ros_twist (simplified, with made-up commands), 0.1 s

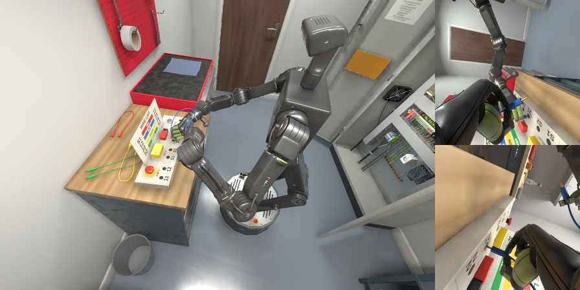R 561 217 989, 82 41 -40, -45 89 -1, 0, tips 17 36 106, 19 54 108, 6 44 68, -9 41 60, -21 41 55. L 414 291 1078, 61 -23 -75, 21 97 -13, 0, tips 17 -38 105, 19 -56 107, 6 -45 63, -10 -43 56, -22 -42 51. Base. Camera 172 718 1630, 17 -63 -76, -93 -35 8

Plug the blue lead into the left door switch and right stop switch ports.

right_twist: {linear: {x: -0.004, y: 0.000, z: -0.017}, angular: {x: 0.00, y: 0.00, z: 0.00}}
right_gripper: {position: 0.000}
right_thumb: {thumb_x: 0.000, thumb_y: 0.000, thumb_z: 0.000}
right_index: {index_x: 0.000, index_y: 0.010, index_z: 0.000}
right_middle: {middle_x: 0.000, middle_y: 0.000, middle_z: 0.000}
right_ring: {ring_x: 0.000, ring_y: 0.000, ring_z: 0.000}
right_little: {little_x: 0.000, little_y: 0.000, little_z: 0.000}
left_twist: {linear: {x: 0.000, y: 0.000, z: 0.000}, angular: {x: 0.00, y: 0.00, z: 0.00}}
left_gripper: {position: 0.000}
left_thumb: {thumb_x: 0.000, thumb_y: 0.000, thumb_z: 0.000}
left_index: {index_x: 0.000, index_y: 0.000, index_z: 0.000}
left_middle: {middle_x: 0.000, middle_y: 0.000, middle_z: 0.000}
left_ring: {ring_x: 0.000, ring_y: 0.000, ring_z: 0.000}
left_little: {little_x: 0.000, little_y: 0.000, little_z: 0.000}
cmd_vel: {linear: {x: 0.000, y: 0.000}, angular: {z: 0.00}}
